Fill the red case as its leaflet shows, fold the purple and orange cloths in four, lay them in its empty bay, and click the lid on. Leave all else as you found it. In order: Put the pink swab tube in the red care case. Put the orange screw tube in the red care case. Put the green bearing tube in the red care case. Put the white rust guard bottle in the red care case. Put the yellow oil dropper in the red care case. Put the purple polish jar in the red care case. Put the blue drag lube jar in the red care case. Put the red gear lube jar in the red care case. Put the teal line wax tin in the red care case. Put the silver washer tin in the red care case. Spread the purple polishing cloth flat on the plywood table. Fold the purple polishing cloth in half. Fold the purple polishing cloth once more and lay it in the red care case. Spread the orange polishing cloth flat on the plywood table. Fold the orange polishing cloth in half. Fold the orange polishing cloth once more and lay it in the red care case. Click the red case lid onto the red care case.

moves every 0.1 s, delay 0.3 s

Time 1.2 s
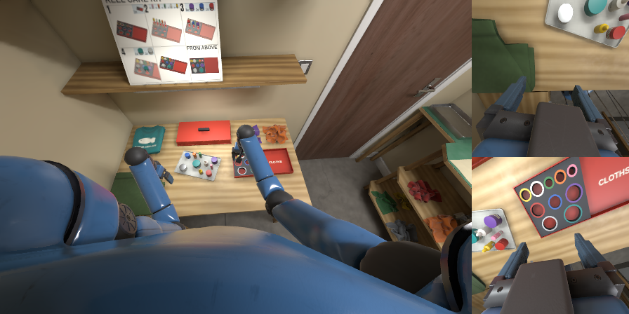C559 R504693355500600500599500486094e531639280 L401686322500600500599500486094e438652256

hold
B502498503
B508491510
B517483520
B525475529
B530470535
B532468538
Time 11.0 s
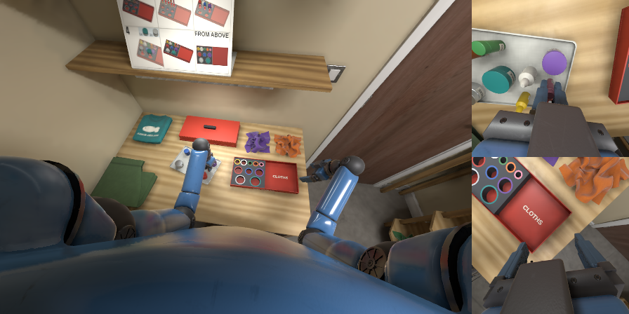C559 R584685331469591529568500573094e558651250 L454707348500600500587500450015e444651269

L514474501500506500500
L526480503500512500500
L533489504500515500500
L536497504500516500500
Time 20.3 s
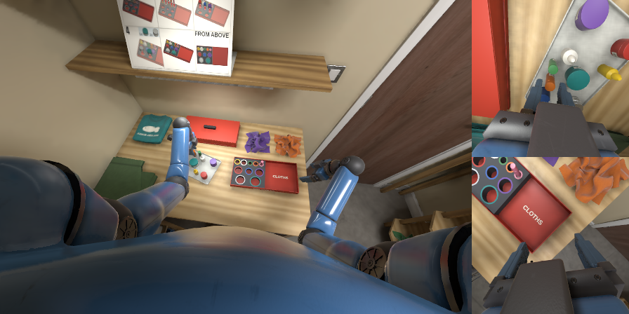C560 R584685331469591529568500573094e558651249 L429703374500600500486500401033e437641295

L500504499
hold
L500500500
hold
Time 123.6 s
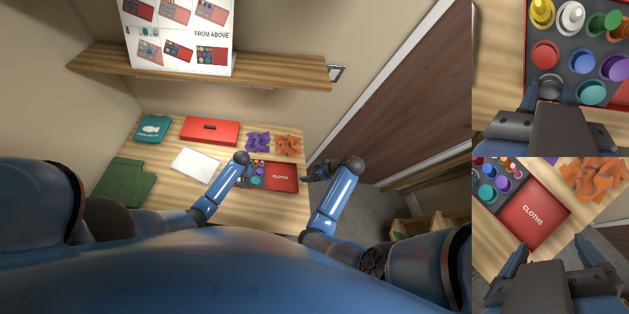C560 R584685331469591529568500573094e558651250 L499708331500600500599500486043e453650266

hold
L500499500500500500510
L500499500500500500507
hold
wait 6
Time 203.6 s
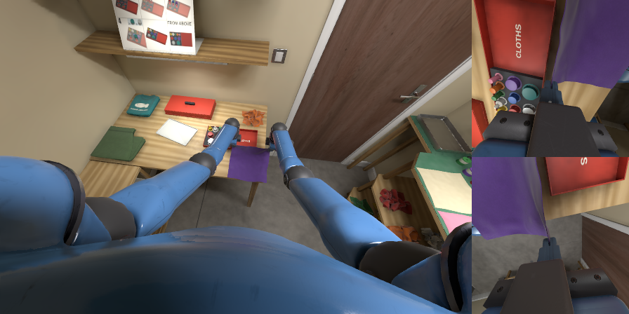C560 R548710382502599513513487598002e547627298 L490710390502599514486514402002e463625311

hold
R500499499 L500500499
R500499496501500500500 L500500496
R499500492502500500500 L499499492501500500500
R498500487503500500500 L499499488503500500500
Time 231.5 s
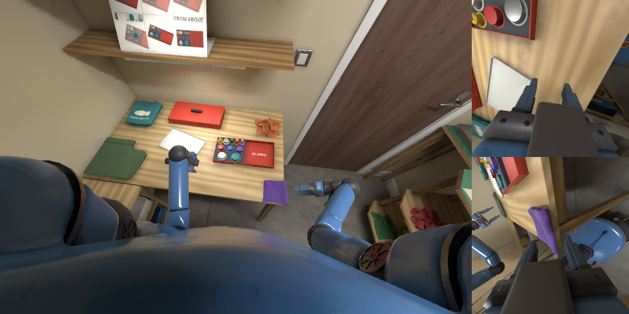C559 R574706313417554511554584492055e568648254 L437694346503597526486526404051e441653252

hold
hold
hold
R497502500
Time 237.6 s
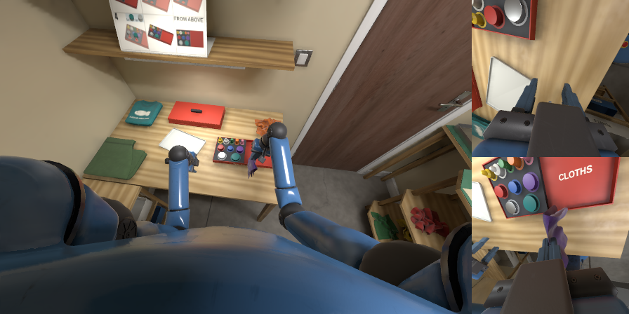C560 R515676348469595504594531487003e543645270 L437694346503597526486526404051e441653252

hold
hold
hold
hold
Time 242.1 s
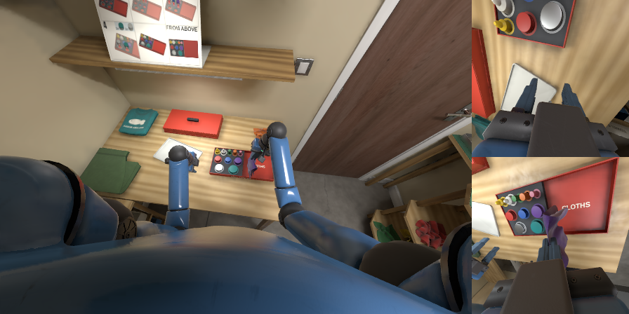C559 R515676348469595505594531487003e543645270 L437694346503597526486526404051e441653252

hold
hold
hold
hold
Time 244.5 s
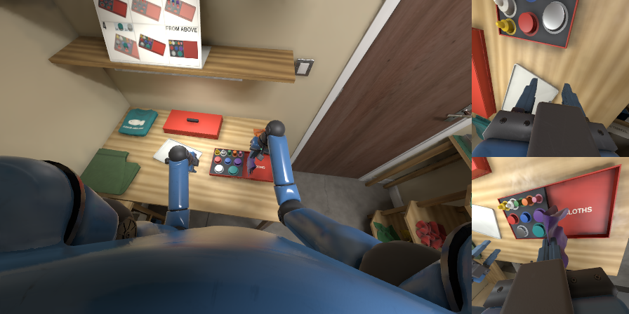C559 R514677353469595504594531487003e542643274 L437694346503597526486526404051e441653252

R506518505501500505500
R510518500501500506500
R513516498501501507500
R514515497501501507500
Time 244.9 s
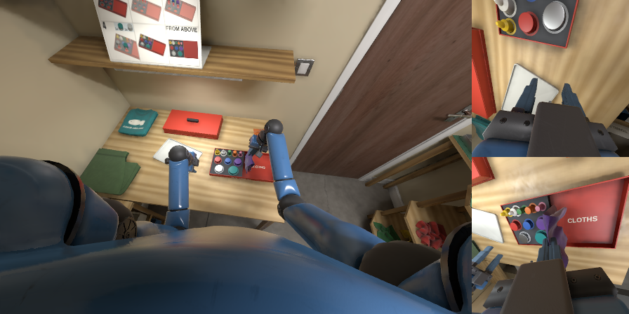C560 R514683357465593505593536487003e543642276 L437694345503597526486526404051e441653252

R515514498502500507500
R515514498501500506500
R515514498501500506500
R515515498501500506500
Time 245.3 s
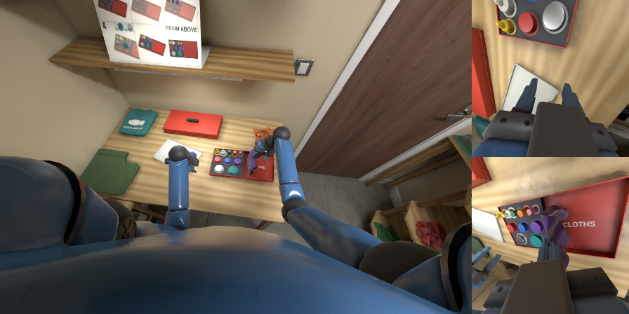C559 R520690357455589507588546488003e547644273 L437694346503597526486526404051e441653252

R514515498501500507500
R514515497501500507500
R514515498501500506500
R514515498501500505500
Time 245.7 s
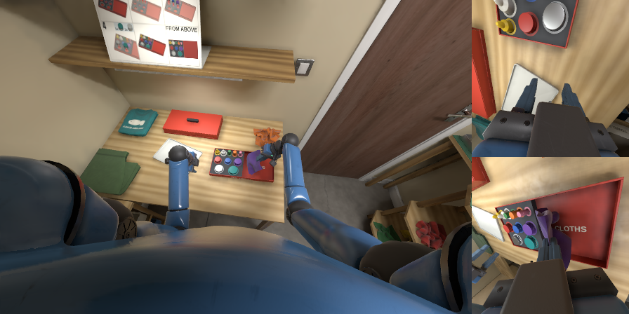C560 R526697356446584508583554488003e551645272 L437694346503597526486526404051e441653252

R514515498501500505500
R514515498501500505500
R514515498500500504500
R512514498500500503500
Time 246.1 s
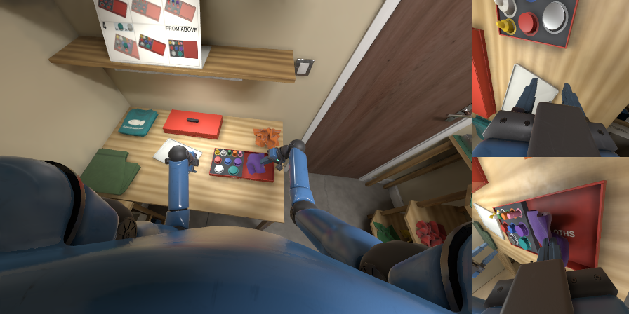C559 R532704355439579509578562489003e555644272 L437694346503597526486526404051e441653252

R510512498500500503500
R508508499
R505505500501500501500
R503504499
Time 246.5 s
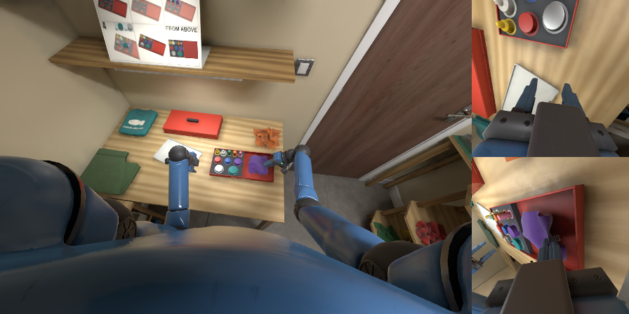C560 R538710354434575509574566489003e558643275 L437694346503597526486526404051e441653252

hold
hold
R500500500
hold
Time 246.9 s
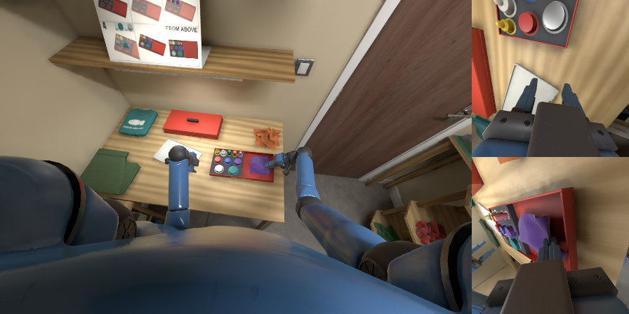C559 R539712354434574510573567490004e559642275 L437694346503597526486526404051e441653252

R498496500499500499500
R496491500499500497500
R494485501500500495500
R491480502500500494500
R490474502499500494500
R491471501498500492500
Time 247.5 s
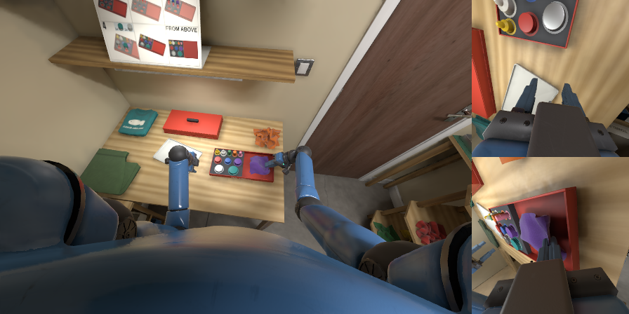C560 R538709354436576509576565489003e557643273 L437694346503597526486526404051e441653252

R494469501499500491500
R495468501499500491500
R497468500498500491500
R500468500498500491500
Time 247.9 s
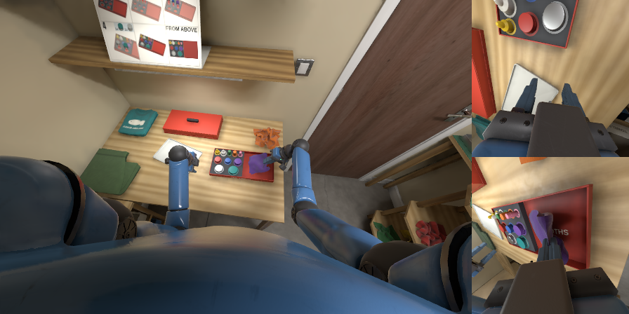C559 R534697355445583508583555488003e553645271 L437694346503597526486526404051e441653252

R507469500499499492500
R515473499499499492500
R523482497499500494500
R530491496499500497500
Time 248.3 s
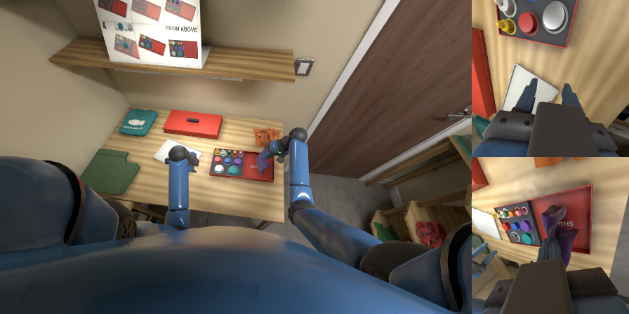C559 R534683355457590506589543487003e552644273 L437694346503597526486526404051e441653252

R534496495499500498500
R534497496
R533498496500500499500
R533499496500500499500
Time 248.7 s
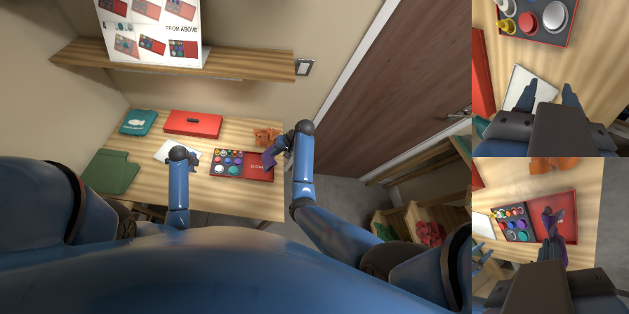C559 R545677354464593505592537487003e555643274 L437694346503597526486526404051e441653252

R533502495500500498500
R533506495
R529512496
R525519497
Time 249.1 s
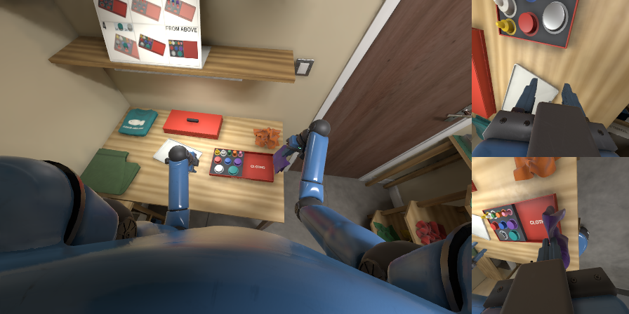C560 R559676352465593505593535487003e560642275 L437694346503597526486526404051e441653252

R519526497
R513529498
R507531499
R504532499
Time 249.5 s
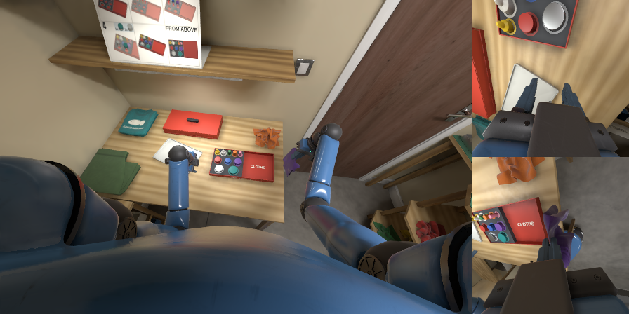C559 R572683350466594505593535487003e563642274 L437694346503597526486526404051e441653252

R501529499
R500524500
R500517500
R500511500
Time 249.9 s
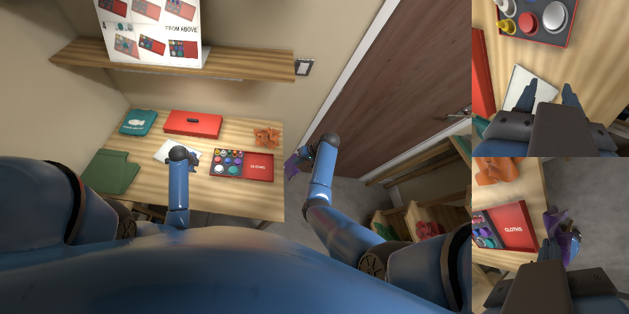C560 R575697350466594505593535487003e564643273 L437694346503597526486526404051e441653252

R500505500
hold
hold
hold
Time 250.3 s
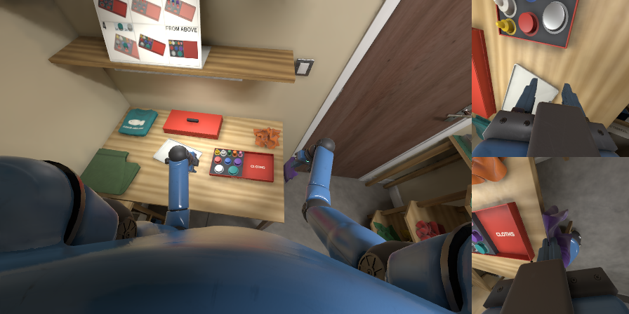C560 R575704350466594505593535487003e564643273 L437694346503597526486526404051e441653252

hold
R499500500
hold
hold
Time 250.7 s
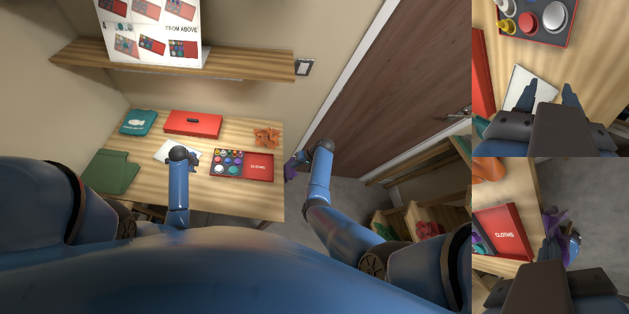C559 R575704350466594505593534487003e564643273 L437694346503597526486526404051e441653252

R500499500
hold
hold
hold
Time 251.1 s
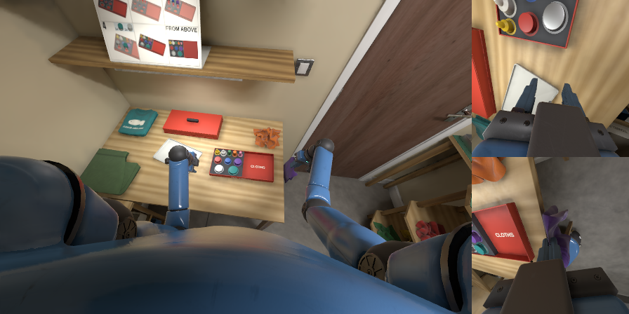C560 R574704350466594505593534487003e564643273 L437694346503597526486526404051e441653252

hold
hold
hold
hold
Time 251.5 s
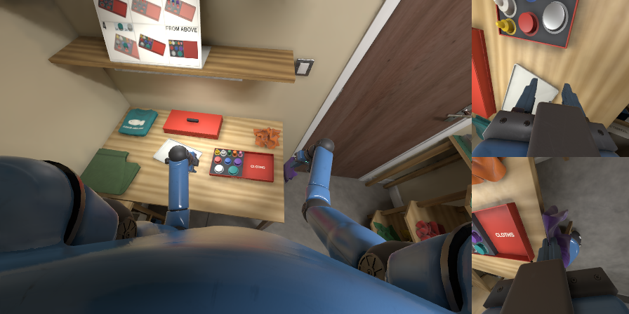C559 R574704350466594505593534487003e564642273 L437694346503597526486526404051e441653252

hold
hold
hold
hold
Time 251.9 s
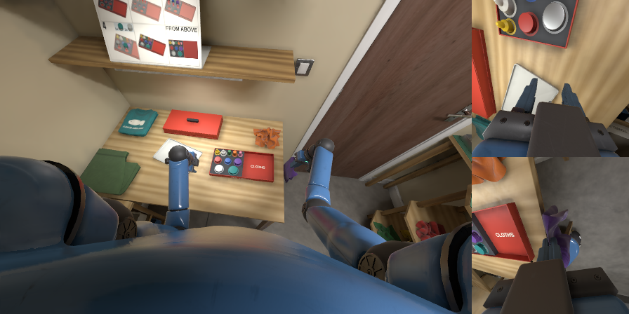C559 R574703350466594505593534487003e564642273 L437694346503597526486526404051e441653252

hold
hold
hold
hold
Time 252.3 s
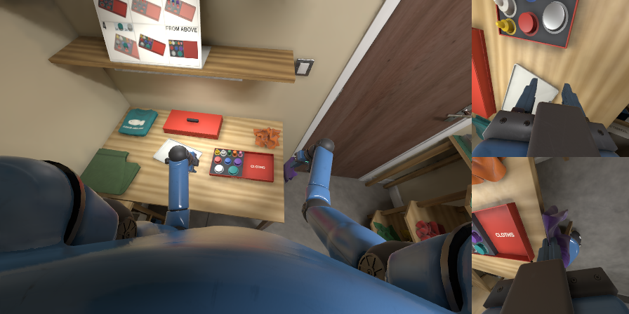C560 R574704350466594505593534487003e564642273 L437694346503597526486526404051e441653252

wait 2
R498501500500500499500
R495502500499500497500
R492503501499500496500
R490504501500500495500
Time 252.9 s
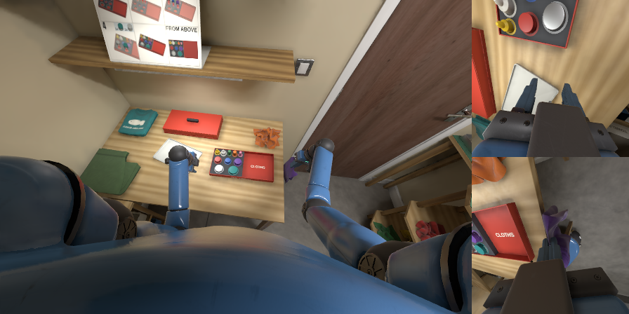C560 R574704350466594505593534487003e564643273 L437694346503597526486526404051e441653252

R487505501499500494500
R486506502499500492500
R485505503499500491500
R485505502499500491500
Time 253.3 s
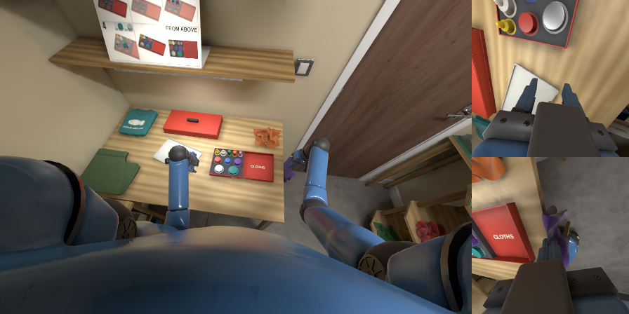C560 R570705350472596504595528487003e560643272 L437694346503597526486526404051e441653252

R485503502499500490500
R485502501499500490500
R487500501499500490500
R488499502498500490500
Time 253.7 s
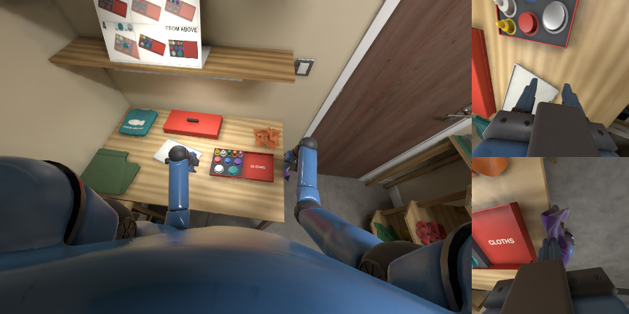C560 R564708351485599502598515486003e555644272 L437694346503597526486526404051e441653252

R487498502498500490500
R487498502499500489500
R487498502499500489500
R487497502498500490500
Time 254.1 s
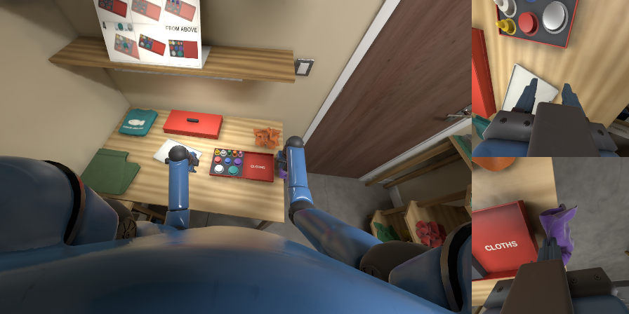C559 R558708352501600500599499486003e550644273 L437694346503597526486526404051e441653252

R487497501498500490500
R487498501499500490500
R488497501499500491500
R490497501499500493500
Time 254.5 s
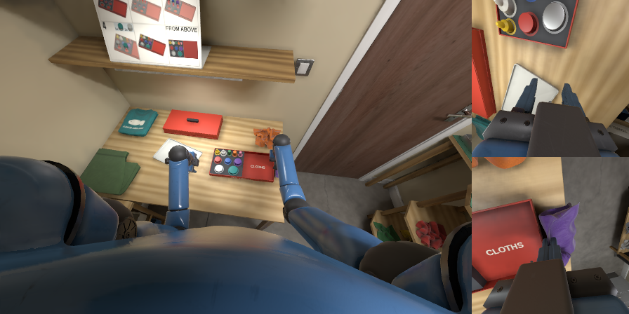C559 R552707353517599497598483486003e545643275 L437694346503597526486526404051e441653252

R492498501499500496500
R493499501500500498500
hold
hold
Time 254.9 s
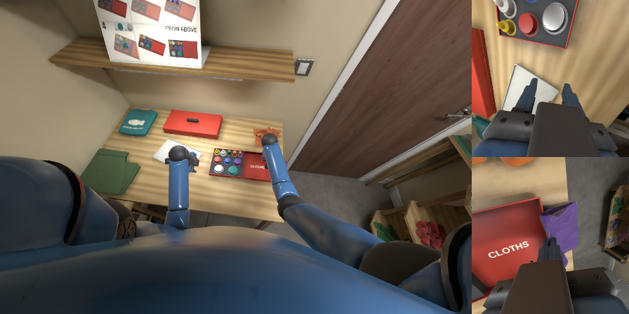C559 R548706353530595496594470486004e541642277 L437694346503597526486526404051e441653252

hold
hold
R497502500499500500500
R494502501499500499500
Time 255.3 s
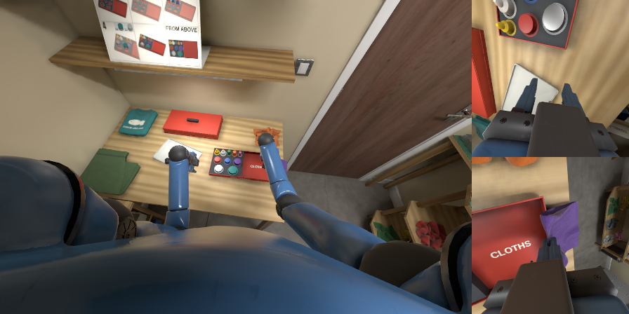C559 R547705354531595496594468486004e541642277 L437694346503597526486526404051e441653252

R490502501500499498500
R487502501500499497500
R485502502499500496500
R483501503499500496500
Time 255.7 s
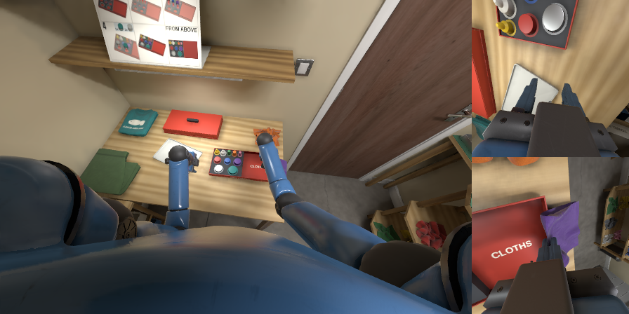C559 R545706354533594495593467487004e539641279 L437694346503597526486526404051e441653252

R482502502500500496500
R482502502500500495500
R482502502499500496500
R482502503499500497500
